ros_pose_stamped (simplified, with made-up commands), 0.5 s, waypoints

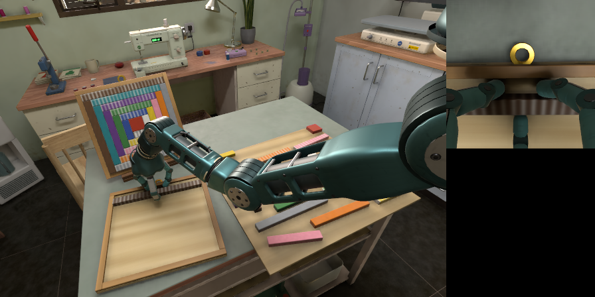R 645 174 29, 1 -1 -100, -83 -56 -1, 43, tips 0 -30 153, 25 15 152, -26 15 152. Base. Camera 73 330 583, 64 -48 -60, -64 -76 -7
pose: {position: {x: 0.6450, y: 0.1744, z: 0.0287}, orientation: {x: 0.883, y: -0.469, z: 0.008, w: 0.001}}
gripper: {position: 0.0432}
thumb: {thumb_x: 0.0000, thumb_y: -0.0298, thumb_z: 0.1528}
index: {index_x: 0.0254, index_y: 0.0147, index_z: 0.1524}
middle: {middle_x: -0.0265, middle_y: 0.0153, middle_z: 0.1522}
base: {forward: 0.0000, left: 0.0000, turn_left: 0.000}

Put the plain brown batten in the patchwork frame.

pose: {position: {x: 0.6575, y: 0.1670, z: 0.0417}, orientation: {x: 0.878, y: -0.466, z: 0.114, w: -0.005}}
gripper: {position: 0.0433}
thumb: {thumb_x: 0.0000, thumb_y: -0.0299, thumb_z: 0.1528}
index: {index_x: 0.0257, index_y: 0.0148, index_z: 0.1523}
middle: {middle_x: -0.0262, middle_y: 0.0154, middle_z: 0.1531}
